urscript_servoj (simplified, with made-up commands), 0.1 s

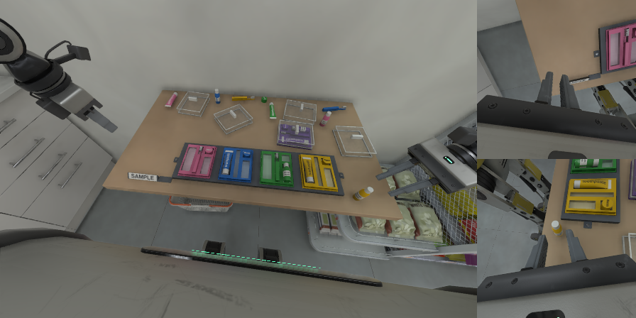R joints 89 84 -109 96 -47 80 -109, 319 -342 66, -22 67 -71, 95 32 0, 34. L joints 103 89 -99 119 91 -83 5, 368 379 137, 16 -7 -99, -43 -90 0, 14. Torso joints 391. Base. Head 7 56. Camera 110 8 430, 55 7 -83, 12 -99 0
right: servoj([1.5451, 1.4724, -1.9051, 1.6706, -0.8221, 1.3981, -1.9063])
right: rq_move(177)
left: servoj([1.7926, 1.5507, -1.7297, 2.0707, 1.5887, -1.4525, 0.0813])
left: rq_move(222)
set_torso([0.391])
set_base([0.000, 0.000, 0.0000])
set_head([0.1188, 0.9851])

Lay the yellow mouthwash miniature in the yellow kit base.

right: servoj([1.5392, 1.4715, -1.9075, 1.6662, -0.8195, 1.3931, -1.9094])
set_base([0.000, 0.000, -0.0003])
